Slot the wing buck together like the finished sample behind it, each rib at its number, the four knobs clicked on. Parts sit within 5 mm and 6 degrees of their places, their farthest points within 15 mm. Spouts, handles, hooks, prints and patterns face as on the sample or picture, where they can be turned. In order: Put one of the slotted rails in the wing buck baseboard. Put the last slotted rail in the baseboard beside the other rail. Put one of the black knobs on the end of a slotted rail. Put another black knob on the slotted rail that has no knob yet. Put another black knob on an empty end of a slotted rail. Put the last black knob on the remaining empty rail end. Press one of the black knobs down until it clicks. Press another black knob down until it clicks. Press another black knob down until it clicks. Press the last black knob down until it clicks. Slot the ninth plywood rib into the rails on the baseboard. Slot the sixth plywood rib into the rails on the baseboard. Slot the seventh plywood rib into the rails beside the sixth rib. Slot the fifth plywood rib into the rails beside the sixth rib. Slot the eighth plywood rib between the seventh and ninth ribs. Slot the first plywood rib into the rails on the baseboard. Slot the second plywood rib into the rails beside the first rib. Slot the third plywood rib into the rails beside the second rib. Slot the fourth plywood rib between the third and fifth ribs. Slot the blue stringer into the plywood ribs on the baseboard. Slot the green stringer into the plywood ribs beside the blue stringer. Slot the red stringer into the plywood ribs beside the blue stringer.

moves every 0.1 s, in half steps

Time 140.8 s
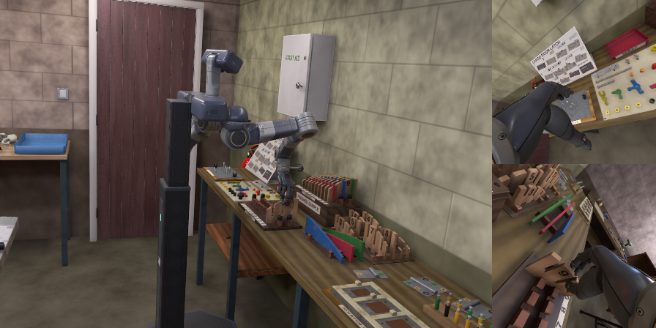C513 R553650739479596483536491407018t515531624i524563625m507563625r490540566l479539559e566559714 L460607903499600500417499444096t515512623i521394624m504394625r487393622l472396602e421615845

R517446498500488500500e492458491
R534446495500478500500e491454486
R548466493500470500500e494468485
R556490492500466500500e497482488
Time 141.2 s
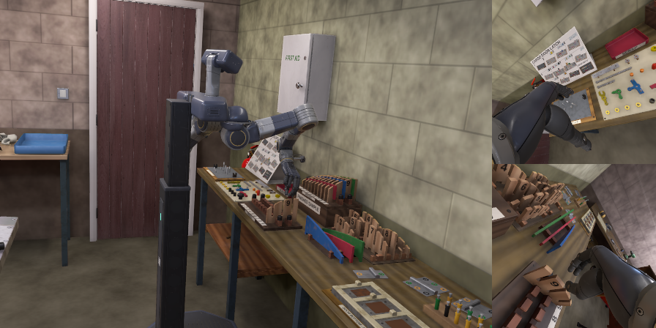C513 R560640739482596480550491414018t515531624i524563625m507563625r490540566l479539559e564550711 L460607903499600500417499444096t515512623i521394624m504394625r487393622l472396602e421615845

R560500493500466500500e498488489
R560500493500466500500
R560500490501464498500
R560500490501464498500e504500468
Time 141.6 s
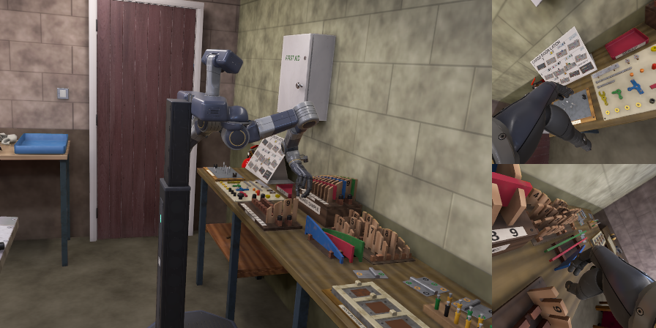C513 R574641738488596476571491430018t515531624i524563625m507563625r490540566l479539559e564548707 L460607903499600500417499444096t515512623i521394624m504394625r487393622l472396602e421615845

R560500490502464501500e507510460
R561502488502466501500e508516456
R561502485501466498500e506514452
R561502485501464498500
